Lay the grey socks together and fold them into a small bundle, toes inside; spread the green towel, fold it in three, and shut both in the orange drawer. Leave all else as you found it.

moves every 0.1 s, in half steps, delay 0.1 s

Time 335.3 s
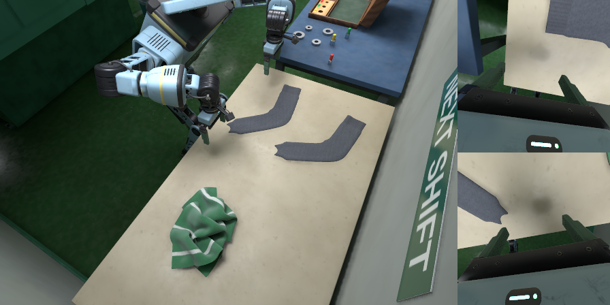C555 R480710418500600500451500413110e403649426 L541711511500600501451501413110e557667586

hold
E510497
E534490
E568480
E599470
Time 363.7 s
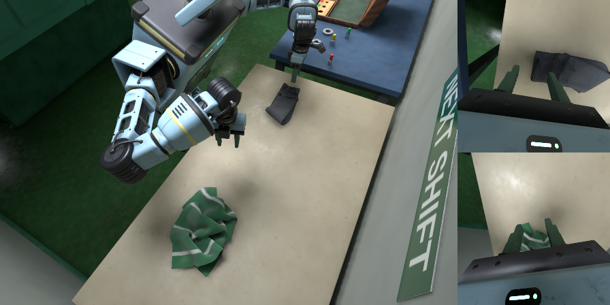C555 R493686386500600500599500483045e428653350 L565717496496599489462488408057e566666580

hold
hold
L487532489500500500497
L477564481
L481566483501500502500
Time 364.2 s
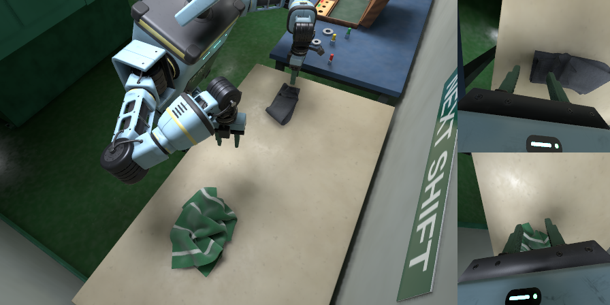C555 R493686386500600500599500483045e428653350 L564721495496599489462488408054e567667579

L493548492
R500500500 L499528498
hold
hold
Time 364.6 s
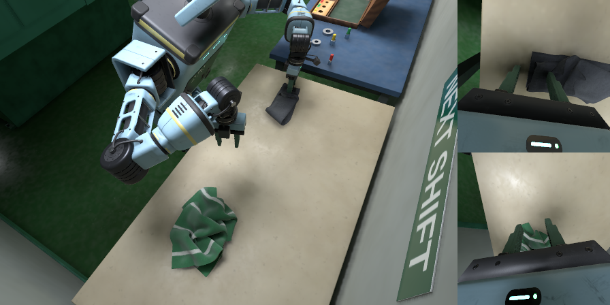C555 R493686386500600500599500483045e428653350 L562729493496599489462489408054e567672577

L500506500498500501500
hold
L499506498498500501460
L498508492498500501460
L493506483498500501460
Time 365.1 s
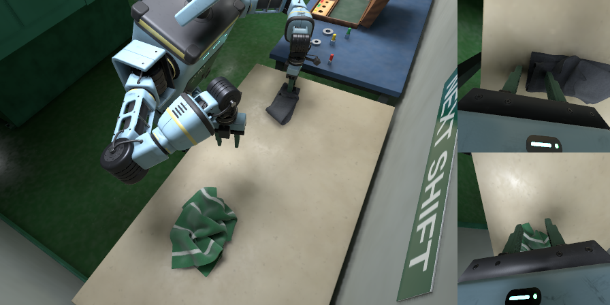C555 R493686386500600500599500483045e428653350 L562729494495599490462489408040e567672577

L490506478498500501467e508500482
L492506482
L494508485
L494510485
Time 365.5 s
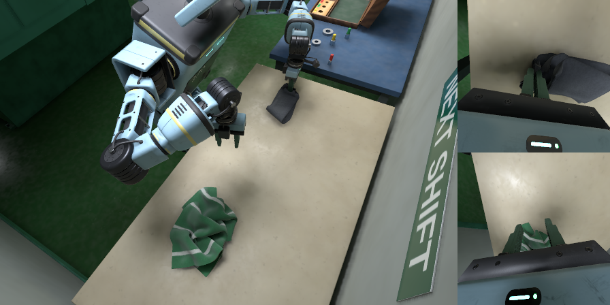C555 R493686386500600500599500483045e428653350 L561729490495599489462488408004e568672574

L496508489
L497508495
hold
hold
L493478488502500499500
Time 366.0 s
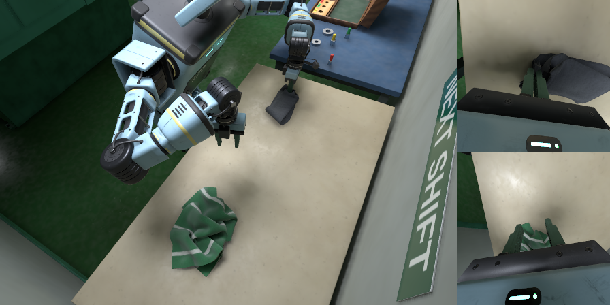C555 R493686386500600500599500483045e428653350 L560729488495599489462488408004e569673571

L485446474
L479426459503500498500
L473422449506500499500
L466434434508500498500e523468404
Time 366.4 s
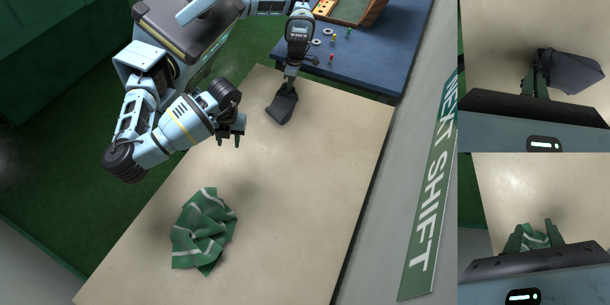C555 R493686386500600500599500483045e428653350 L557720483496599490462489408004e572670565

L461452421508500498500e517474390
L458484416508500498500e507488385
L456514417508500498500
L464538430505500497500
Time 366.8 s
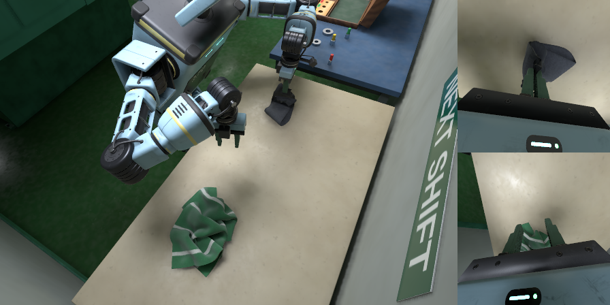C555 R493687386500600500599500483045e428653350 L549710467498600496462495408004e575665542

L473554446503500498500
L482558462502500499500
L487554473502500499500
L492532486
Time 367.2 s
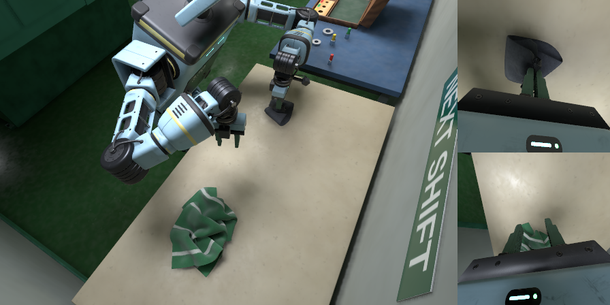C555 R493686386500600500599500483045e428653350 L543720455499600500462499407004e573670527

hold
hold
hold
L500502500500500500540
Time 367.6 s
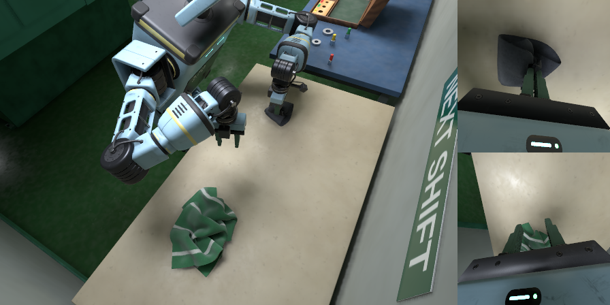C555 R493686386500600500599500483045e428653350 L542724453499600500462500407004e572673525

L499502498500500500540
L500500496500500500537
L496498489
L493492483
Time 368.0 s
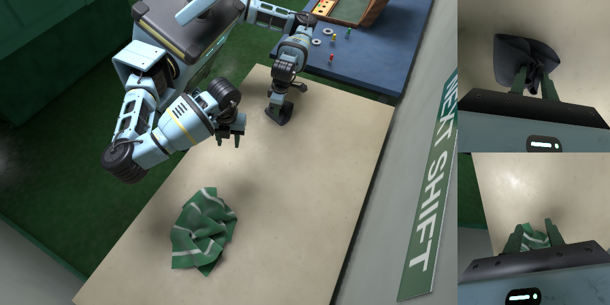C555 R493686386500600500599500483045e428653350 L542724452499600500462500408036e572673524

L493468483
L490442487500504500500
L473426486500516500500e498454469
L449418479502530499500
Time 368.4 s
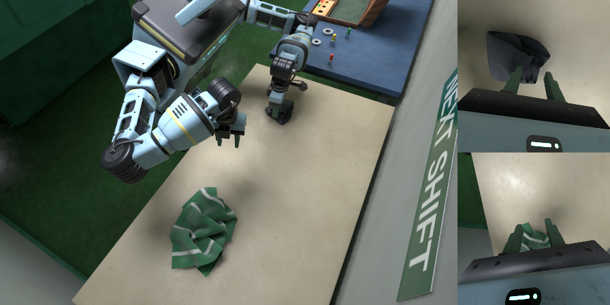C555 R493686386500600500599500483045e428653350 L540717449500600500461500408044e571670520

L428418472502544499500
L422428469500548500500e477434437
L447458480500532500500e484444461
Le493472488
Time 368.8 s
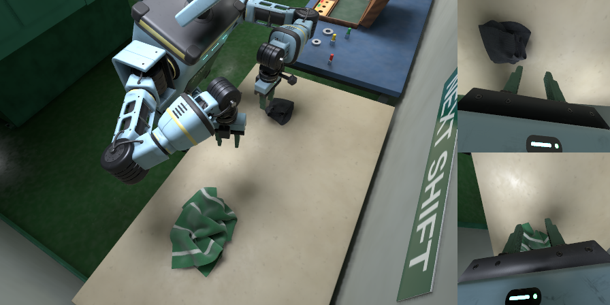C555 R493687386500600500599500483045e429653350 L527701444500600500437500423044e568657508

hold
hold
L500502500500500500500
hold
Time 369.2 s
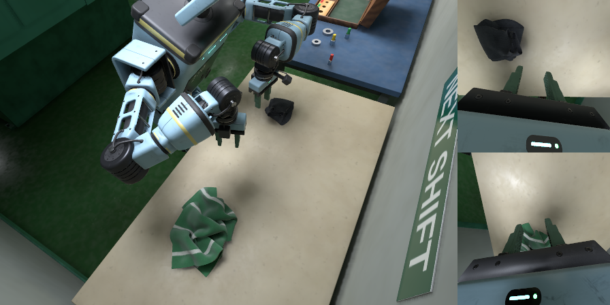C555 R494686386500600500599500483045e428653350 L525699443500600500433500426044e567654507

L499498498
hold
hold
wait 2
B500496500
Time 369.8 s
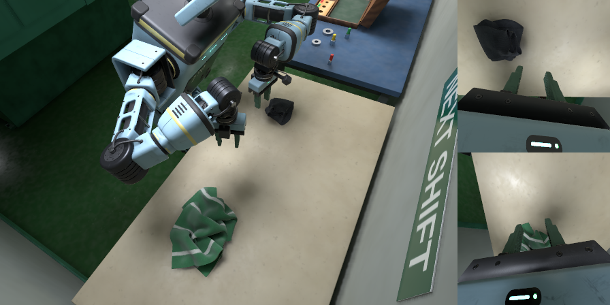C555 R493686386500600500599500483045e428653350 L524699443500600500433500426044e567654506

B499491500
B499485500
B499481500
B499477500
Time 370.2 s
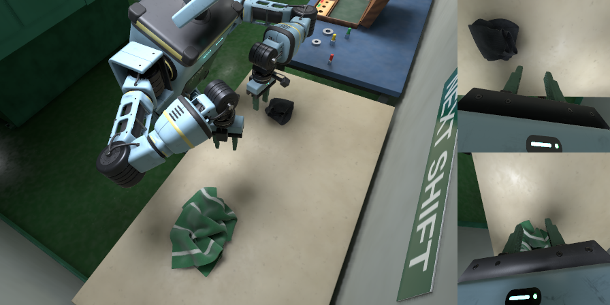C555 R491686382500600500599500483045e426653348 L522699439500600500433500426044e565654504

B499473499
B499470499
B499467500
B499465500
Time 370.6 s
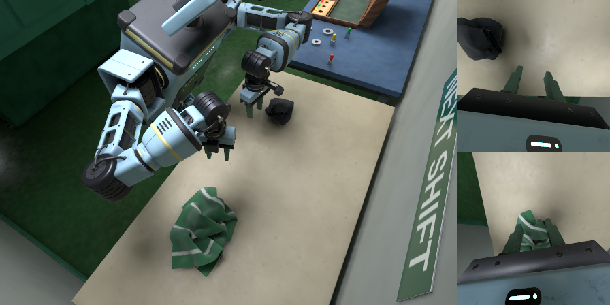C555 R484686372500600500599500483045e420653338 L516699429500600500433500426044e559654494

B499464500
B499463499
B499463499
B499463500
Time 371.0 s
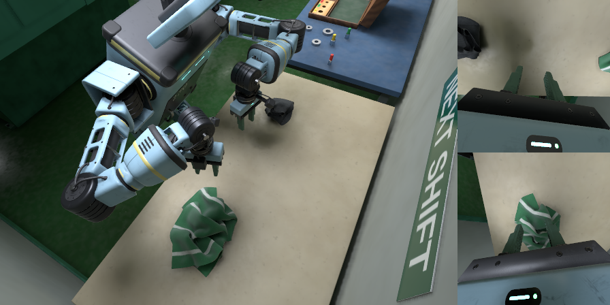C555 R476686358500600500599500483045e412653325 L507699415500600500432500426044e551654481

B498464500
B498466500
B499468499
B499471499
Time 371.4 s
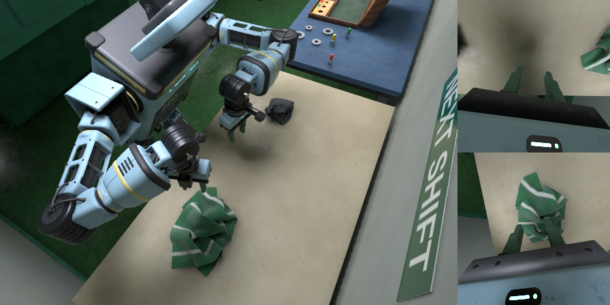C555 R468686345500600500599500483045e404653312 L499699402500600500432501426044e543654467

B499474500
B499478500
B500483500
B500488500
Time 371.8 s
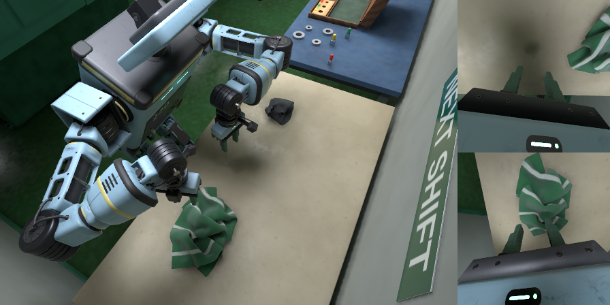C555 R462687336500600500599500483045e397653302 L493699393500600500432501426044e537654457

B500492500
hold
hold
hold
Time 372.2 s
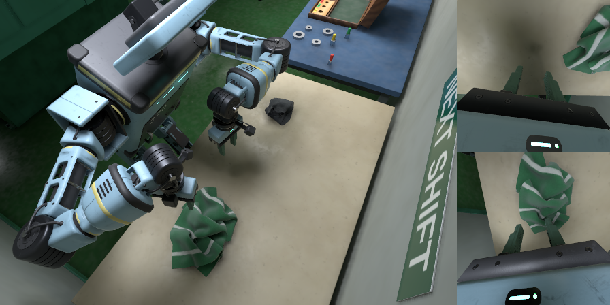C555 R460687334500600500599500483045e395653299 L492699390500600500432501426044e535654454

hold
hold
hold
R490512471500478500500 L490504483499500498500
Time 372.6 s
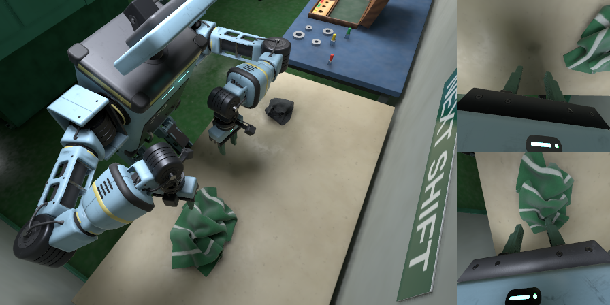C555 R461686334500600500599500483045e395653299 L492699391500600500432500426044e535654454

R479526445500456500500 L481508463498502497500
R473534430500448500500 L474510452
R473532430500448500500 L475508454496502498500
R475530434498446501500 L477508458496502498500
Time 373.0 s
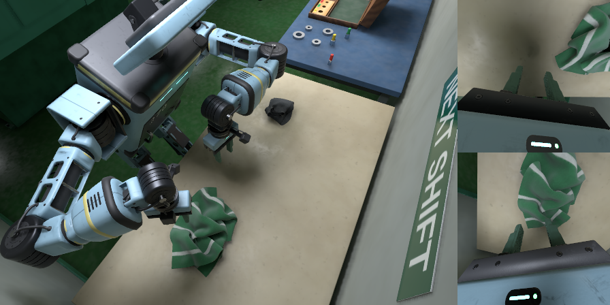C555 R456692322500600500599500513045e387655300 L488700383502600499432501427044e532654448

R476530435498446501500 L477510458496502498500
R475532434500446500500 L475510454496502498500
R474532432500448500500 L475510454496502498500
R475540434498448501500 L476518456496502498500
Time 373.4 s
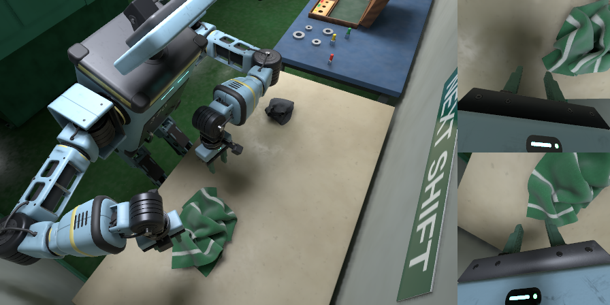C555 R451699308500600501586500551045e377656301 L483702374504600497430500428044e526655440

R478554439499450498500 L478534459496502498500
R486578457499466498500 L487564473e482526481
R491588477498482501500 L492582486e490536492
R499560494 L498558497
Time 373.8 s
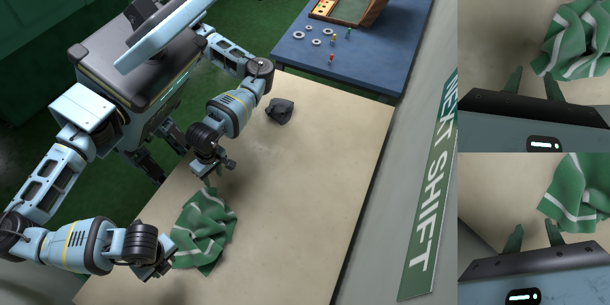C555 R447713297500600500568500574045e370658303 L479713366505600495430500429044e520658433

R502520499 L500520500
hold
hold
R500500500
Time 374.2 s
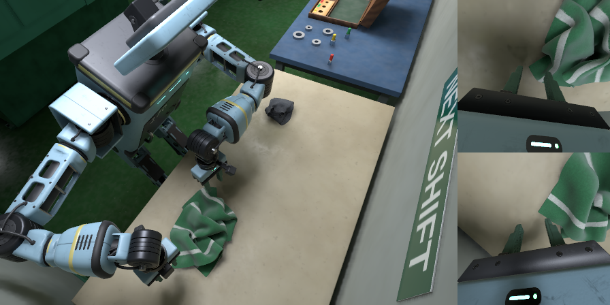C555 R447717297500600500566500575045e371659303 L479717366505600495430500429044e520662433

hold
L500502500
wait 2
L502500499
hold
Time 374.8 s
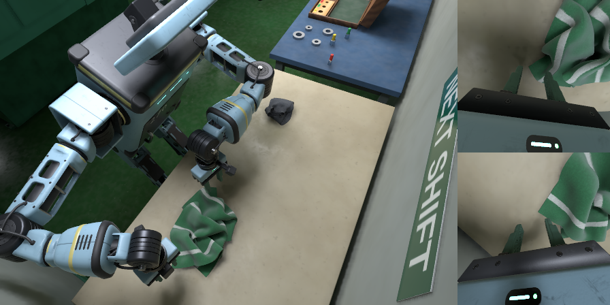C555 R447717297500600500566500575045e370659303 L479718366505600495430500429044e520662433

hold
R506520518502494499500 L500522504504500502500
R511542531501490497500 L502542508509500507500
R510548529500492500500 L504548507509500507500
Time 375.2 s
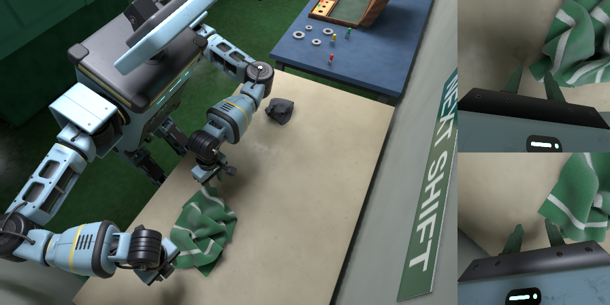C555 R447719298500600500565500576045e371659303 L479719366504600496430500429044e520663433

R507542519500494500500 L503542505505500504500
R502538511 L499536503502500503500
R499530503 L498530501
R500516500 L500518500
